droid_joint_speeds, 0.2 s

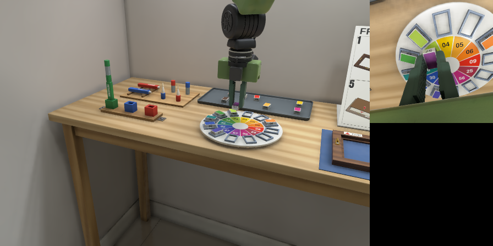R joints -8 47 98 0 34 44, 890 114 47, 1 0 -100, -58 -81 0, 18. Torso joints 621. Base. Camera 136 429 361, 89 -19 -41, -21 -98 0

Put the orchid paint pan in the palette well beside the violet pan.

[-0.16, -0.17, 0.47, 0.02, -0.28, 0.19, 0.88, 0.000, 0.000, 0.000, 0.00]
